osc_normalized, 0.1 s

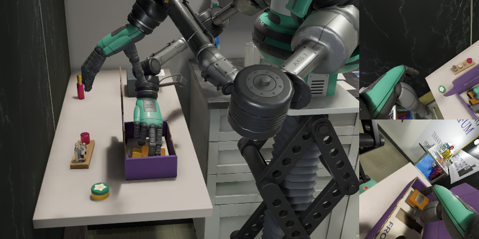R 374 -32 48, 11 6 -99, -10 99 4, 48, tips 21 44 121, 22 109 123, 3 104 124, -10 40 66, -22 39 60. L 456 118 303, -1 0 -100, -100 0 1, 96, tips 15 12 123, 21 -106 124, 4 -106 125, -13 -107 122, -28 -104 102. Base. Camera 430 1051 660, -11 -89 -44, -99 12 2

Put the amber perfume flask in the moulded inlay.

[-0.007, 0.000, -0.018, 0.000, 0.000, 0.000, 0.30, 0.000, 0.000, 0.000, 0.000, 0.000, 0.000, 0.000, 0.000, 0.000, 0.000, 0.000, 0.000, 0.000, 0.000, 0.000, 0.000, 0.000, 0.000, 0.000, 0.000, 0.000, -1.00, 0.000, 0.000, 0.000, 0.000, 0.000, 0.000, 0.000, 0.000, 0.000, 0.000, 0.000, 0.000, 0.000, 0.000, 0.000, 0.000, 0.000, 0.000]
